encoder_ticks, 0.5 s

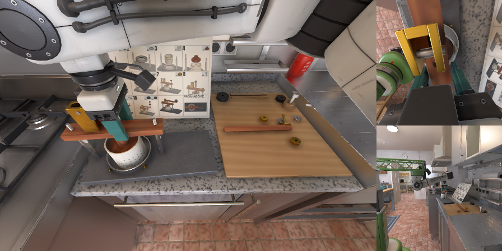R joints 15 105 -88 107 104 -87 11, 775 277 157, 1 0 -100, 99 -16 1, 50. Torso joints 358. Base. Head -14 48. Camera 519 176 409, 65 -16 -74, -24 -97 0
2218,3240,1045,3269,3235,1055,2176,50,358,0,0,2048,1888,2593

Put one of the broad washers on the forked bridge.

2222,3249,1062,3264,3248,1044,2172,54,358,0,0,2048,1888,2593
